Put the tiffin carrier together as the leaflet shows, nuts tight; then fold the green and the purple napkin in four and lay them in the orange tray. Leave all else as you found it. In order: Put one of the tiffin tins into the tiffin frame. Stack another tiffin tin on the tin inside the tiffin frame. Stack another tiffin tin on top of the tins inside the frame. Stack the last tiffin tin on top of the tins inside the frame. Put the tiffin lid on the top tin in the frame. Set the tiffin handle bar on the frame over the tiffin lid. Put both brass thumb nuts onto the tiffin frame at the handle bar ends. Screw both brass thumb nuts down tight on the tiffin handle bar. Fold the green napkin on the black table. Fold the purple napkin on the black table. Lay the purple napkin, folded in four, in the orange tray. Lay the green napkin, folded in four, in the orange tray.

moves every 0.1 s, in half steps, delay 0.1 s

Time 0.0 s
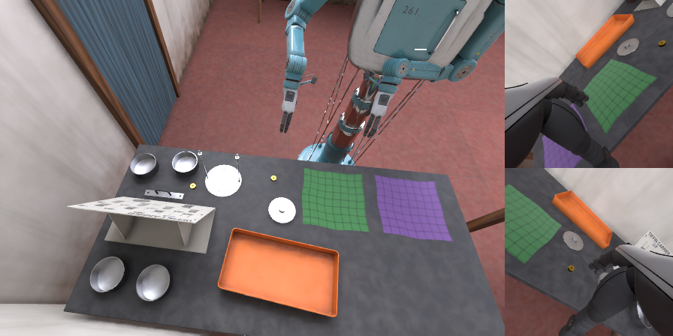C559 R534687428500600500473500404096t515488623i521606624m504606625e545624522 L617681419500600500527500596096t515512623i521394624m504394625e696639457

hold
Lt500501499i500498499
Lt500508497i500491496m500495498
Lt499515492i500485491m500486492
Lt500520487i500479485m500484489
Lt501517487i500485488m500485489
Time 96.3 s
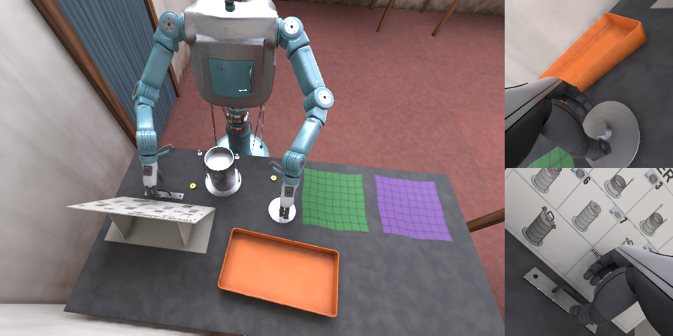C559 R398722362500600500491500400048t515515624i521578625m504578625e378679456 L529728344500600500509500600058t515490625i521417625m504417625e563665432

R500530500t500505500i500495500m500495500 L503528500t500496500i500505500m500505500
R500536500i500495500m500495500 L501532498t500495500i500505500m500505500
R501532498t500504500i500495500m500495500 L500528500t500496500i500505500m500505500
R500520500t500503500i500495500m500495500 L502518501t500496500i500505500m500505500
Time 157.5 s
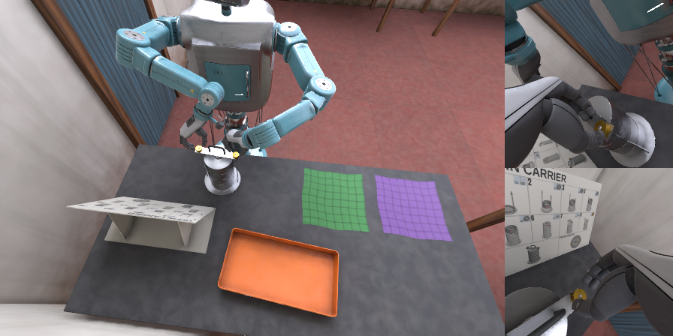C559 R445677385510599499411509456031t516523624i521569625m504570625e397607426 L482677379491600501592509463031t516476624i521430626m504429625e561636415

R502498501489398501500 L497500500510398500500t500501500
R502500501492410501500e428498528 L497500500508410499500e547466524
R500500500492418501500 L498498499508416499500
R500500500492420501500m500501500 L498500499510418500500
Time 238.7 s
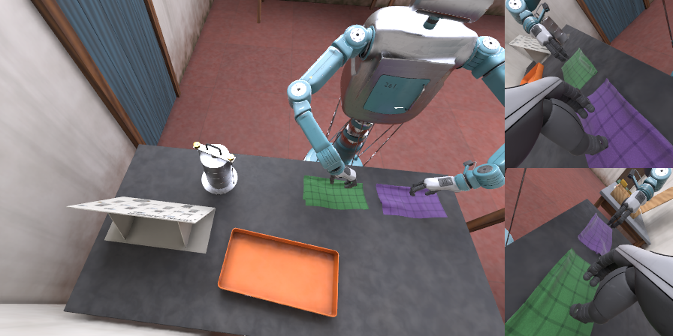C559 R591722368500600500599500485044t515517624i521576625m504576626e544661434 L676723358500600501599500488044t515483625i521423626m504424625e746650398

R502516501
L500504500
R500500500
hold
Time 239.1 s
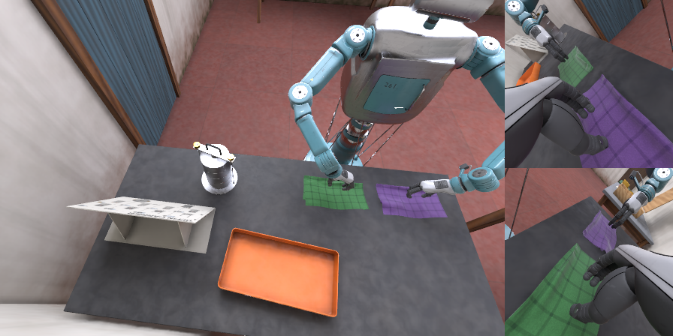C559 R591726368500600499599500485044t515517624i521576625m504576626e545662434 L676726358500600500599500488044t515483625i521423626m504424625e745651399

hold
R500516500501500498500 L498516499
R500534500 L497534500500498500500
R500542500 L497542500
R498538499 L498538499e486516502
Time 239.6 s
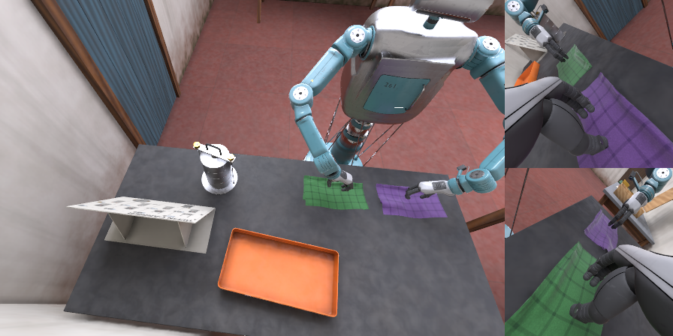C559 R591730369500600500599500485044t515517624i521576625m504576626e547664434 L675730358500600501599500489044t515483625i521423626m504424625e743654399

R500530500 L497530500
R500524500 L499524502
R500518500 L500520500
R500514500 L500516500
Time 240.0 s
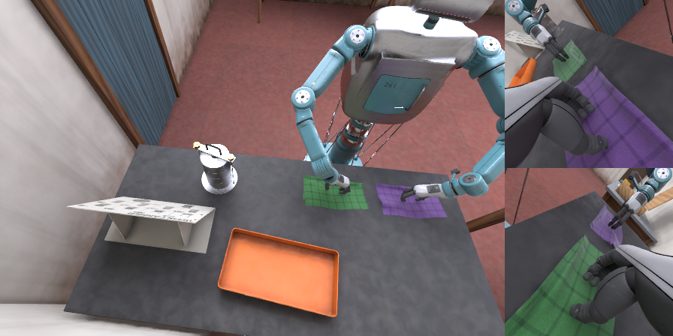C559 R591736368501600500599500485044t515517624i521576625m504576626e549667434 L675736358500600500599500489044t515483625i521423626m504424625e741657399

R500508500
hold
hold
Rt500506500i500495500m500495500 Lt500493500i500506500m500505500
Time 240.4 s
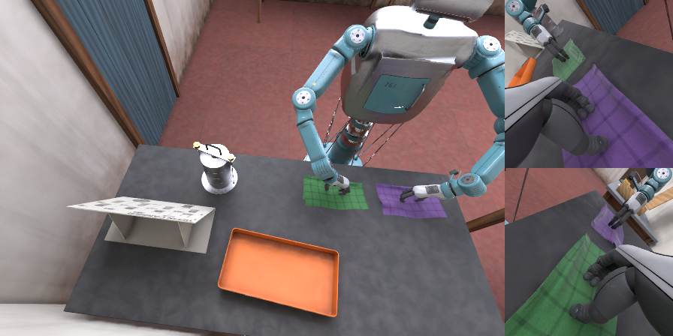C559 R591737368500600500599500485044t515517624i521576625m504576625e550667433 L675737358499600500599501489044t515483625i521424626m504424625e741657399

hold
Ri500495500m500495500 Lt500493500i500506500m500505500
Rt500505500i500495500m500495500 L503508500t500494500i500506500m500505500
Rt500505500i500495500m500495500 Lt500494500i500507500m500505500
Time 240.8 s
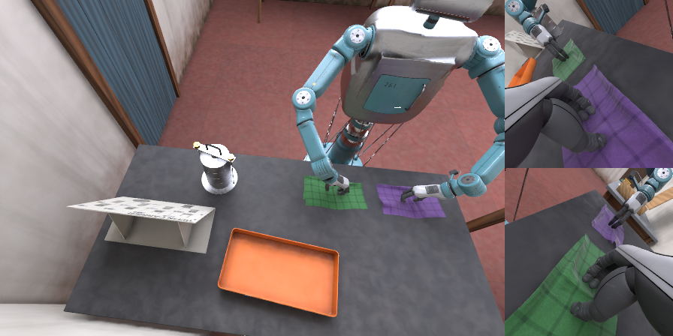C559 R591737368500600500599500485035t515521625i521570625m504570625e549667433 L675737358499600500599501489032t515477625i521429626m504430625e741657399

R500508500501500498500t500505500i500495500m500495500 Lt500494499i500507499m500505500
Rt500506500i500495500m500495500 Lt500494499i500507499m500505500
Ri500495500m500495500 Lt501494500i500506500m500505500
Rt500506500i500495500m500495500 Lm500505500
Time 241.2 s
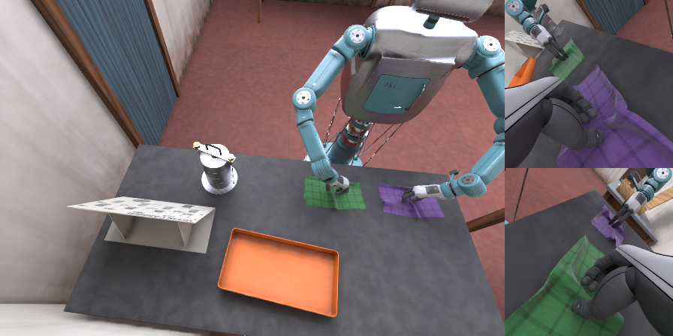C559 R591737368500600500599500485026t515524625i521565626m504564625e550667433 L675737358499600500599501489021t514472624i521436625m504436625e741658399

Rt500507500i500495500m500495500 Lt501496500i500505500m500505500
Rt500507500i500494500m500495500 Lt500494500i500507500m500505500
Rt500507500i500494500m500495500 Lt500494500m500505500
Rt500508499i500494500m500494500 Lt500494500i500507500m500505500
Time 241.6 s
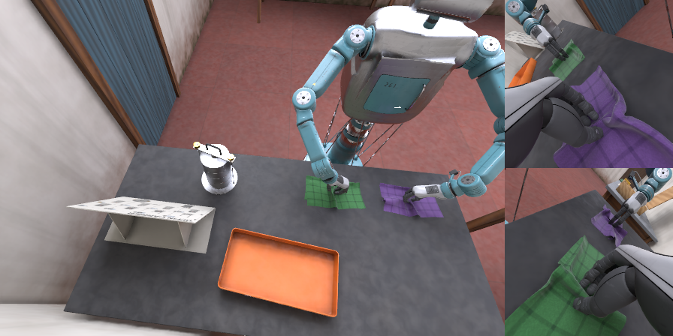C559 R591737368500600500599500485013t515529625i521558626m504557626e550667433 L675737358499600500599501489008t515466625i521442626m504443625e741658399

Rt500508499i500494500m500494500 Lt500494499i500508499m500505500
Rt500502499i500493499m500494499 Lt500493500i500508499m500506500
Ri500493499m500494500 Lt500496499i500503499m500506499
Ri500494498m500494499 Lt500495498i500505498m500502499
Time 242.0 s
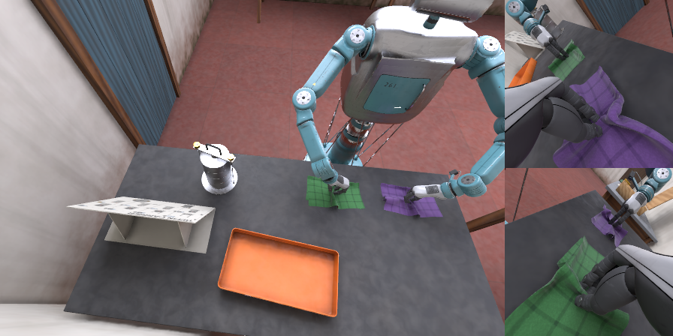C559 R591737368501600500599499485005t514532625i521552626m504551626e550667433 L675737358499600500599501489003t515464626i521446626m504446626e741657399

Rt501507499i499497499m500499499 Lt501490497i499508497m501504498
Rt502511498i499495498m501500499 Lt501486496i499511497m501505498
Rt502514496i499493497m501499498 Lt501484495i499511496m501506498
hold
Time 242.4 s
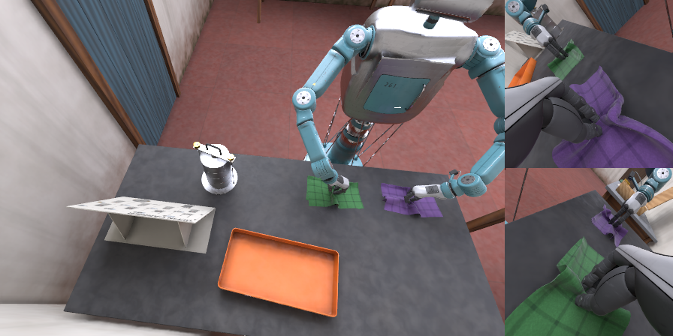C559 R591737368501600500599499485001t515535624i521551626m504550625e550667433 L675737358499600500599501489001t515464625i522448626m504448626e741657399

hold
hold
R499488502 L503488502
R499468502 L503468502
R500460500t501511497 L500460500
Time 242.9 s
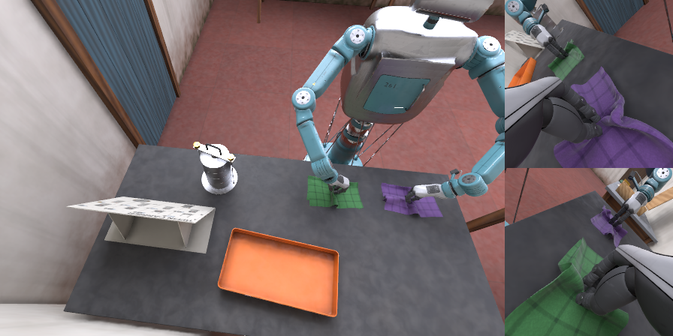C559 R591734368501600500599499485000t515536624i521551625m505551625e548666434 L675734358500600500599500489001t515464625i522449626m505447626e742656399

R500466503 L500466500
R499482502 L500482500
L500494500
R501500498
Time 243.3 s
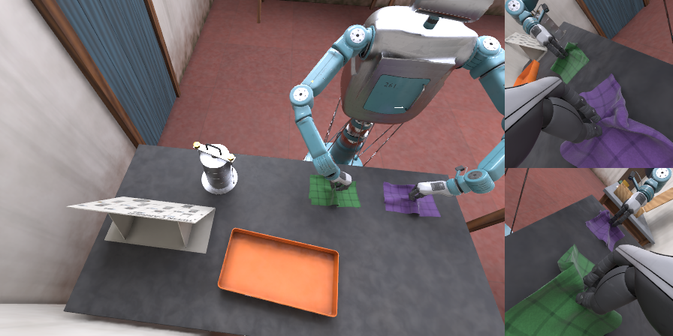C559 R591729369501600500599499485000t515536624i521551625m505551625e546664434 L675729358500600500599500489001t515464625i522449626m505447626e744653399

hold
R500500500
hold
R500498500 L500496500
R500478500e491484498 L500478500
R500456500 L500454500e514466495
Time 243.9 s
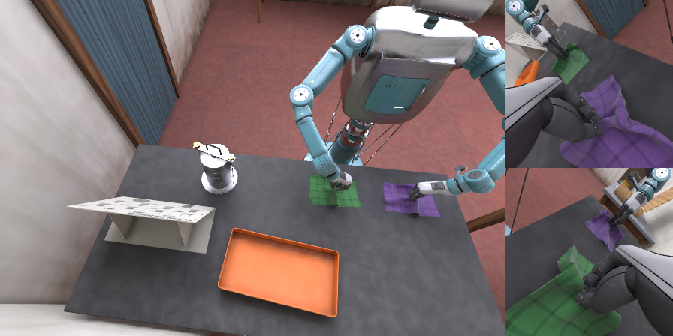C559 R591729368501600500599499485000t515536624i521551625m505551625e546663434 L675728358500600500599500489001t515464625i522449626m505447626e745652399

R500436500 L500434500
R500426500 L500424500
R500422500 L500418500
R500422500 L500418500
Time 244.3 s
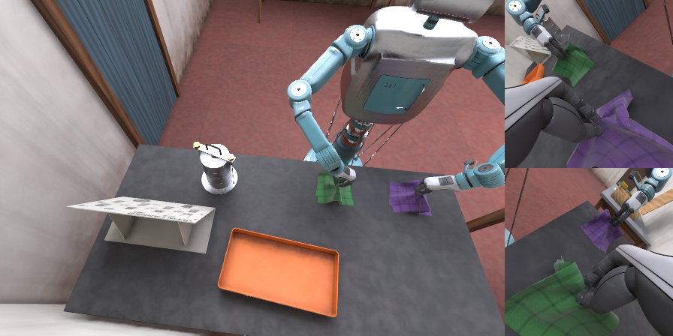C559 R591717368501600500599499485000t515536624i521551625m505551625e543658435 L675716358500600500599500489001t515464625i522449626m505447626e748645398

R500420500 L506420499500498500500e516454502
R499420502501502498500 L514422498500496500500
R495424506500512500500 L543438493497492500500
R490428510502522501500e473466522 L573456488496488499500
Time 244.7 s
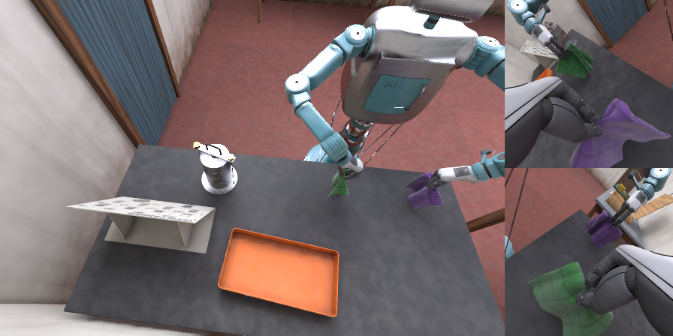C559 R591698369501600500599499483000t515536624i521551625m505551625e539650436 L677697358500600499600500491001t515464625i522449626m505447626e754635400

R489434514502530501500e470464530 L595472485494484498500
R487444517501534498500e469466534 L603480484493484500500
R484450518500536500500e471474538 L608484485491482498500
R484450518500536500500e474476538 L606484483491482498500
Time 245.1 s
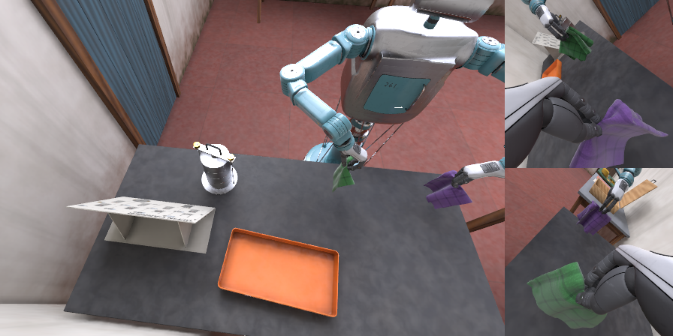C559 R588684372501600500592500461000t515536624i521551625m505551625e532643442 L698691355501600494600500503001t515464625i522449626m505447626e768632411

R484448518500536500500 L606486483493482500500
R484448518501536498500 L606486483493482500500
R484448518501538498500 L609486483494482498500e536492545
R484448518500538500500 L609486483492482497500
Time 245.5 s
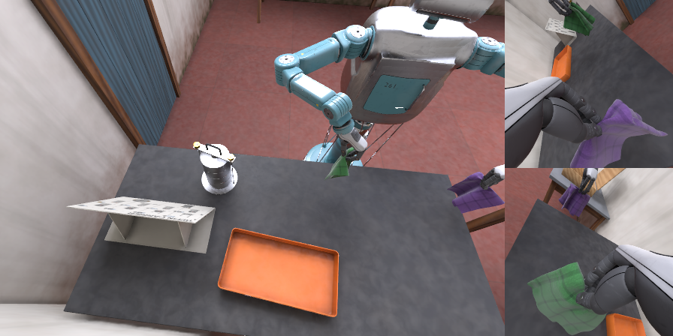C559 R584673376501600500578499438000t515536624i521551625m505551625e527637450 L721688351502599489599499516001t514464625i522449626m505447626e777631421

R484448518500536500500 L606484483491482498500
R484448518502536501500 L603486484493482500500
R485448516502536501500 L592486485494484498500
R485448516500538500500 L581488487494486498500
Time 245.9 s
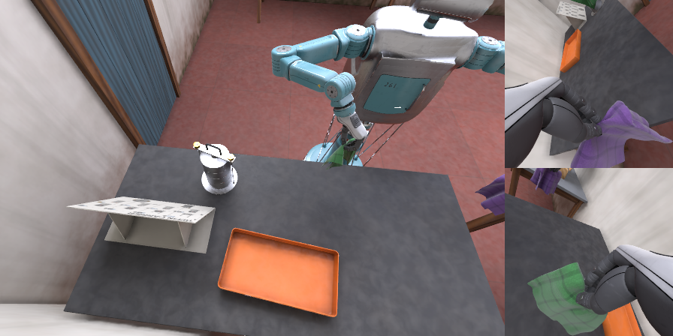C559 R581662379500600500559500419000t515536624i521551625m505551625e525633455 L744685348505599484596500529001t514464625i522449626m505447626e782631429

R484448518500536500500 L560492491496488499500
R484450518500536500500 L542496495498492499500
R486456515502532501500 L521496496498496499500
R489462511502528501500 L507498498
